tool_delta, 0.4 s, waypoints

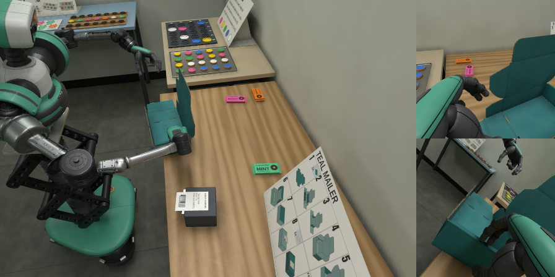R -166 821 806, -9 95 31, -28 -32 90, 41, tips 15 19 124, 24 75 126, 6 76 124, -10 40 66, -21 39 59. L -303 688 1167, 18 77 -61, -98 9 -18, 70, tips 15 -4 124, 24 -89 126, 6 -90 125, -10 -40 66, -22 -39 59. Base. Camera 1706, -2 70 71, 100 3 0

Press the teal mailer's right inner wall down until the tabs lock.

R500495515501501500499t500500500i500499500m499499501r500500499l500500499 L500499501500500500499t500500500i500500500r500500500l501499498 B500500500
